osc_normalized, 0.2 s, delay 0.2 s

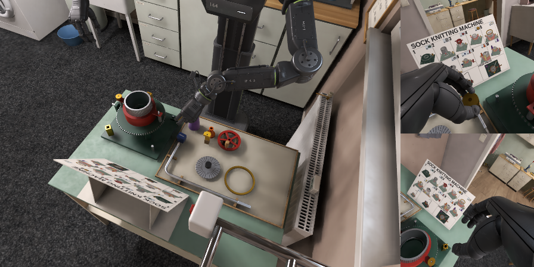R 507 -353 476, -5 22 -97, 99 16 -1, 36, tips 13 15 105, 20 63 105, 5 64 106, -9 33 55, -18 33 50. L 550 -22 248, -5 -46 -89, -100 9 1, 19, tips 13 -22 104, 20 -53 105, 5 -55 105, -9 -36 47, -19 -35 43. Base. Camera 1046 237 981, -52 -18 -83, -38 92 4

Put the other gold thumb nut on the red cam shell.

[0.000, 0.000, 0.000, 0.000, 0.000, 0.000, 0.11, 0.000, 0.000, 0.000, 0.000, 0.000, 0.000, 0.000, 0.000, 0.000, 0.000, 0.000, 0.000, 0.000, 0.000, 0.000, -0.068, -0.224, -0.085, -0.015, -0.005, -0.122, 0.91, 0.000, 0.000, 0.000, 0.000, 0.000, 0.000, 0.000, 0.000, 0.000, 0.000, 0.000, 0.000, 0.000, 0.000, 0.000, 0.000, 0.000, 0.000]
